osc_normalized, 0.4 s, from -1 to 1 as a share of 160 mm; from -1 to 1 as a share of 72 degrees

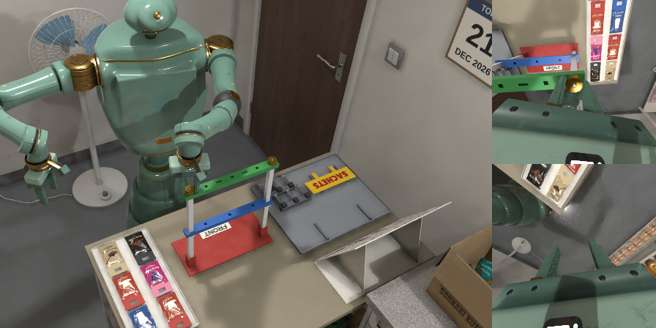R 398 -411 352, 1 0 -100, 87 -49 0, 55. L 547 -14 402, 0 0 -100, -14 -99 0, 29. Base. Camera 1556 -291 1543, -65 29 -70, 35 94 7

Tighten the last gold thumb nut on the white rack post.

[0.000, 0.000, 0.000, 0.000, 0.000, 0.000, 0.00, -0.003, -0.002, -0.001, 0.000, 0.000, -0.709, 0.54, 0.000, 0.000, 0.000]
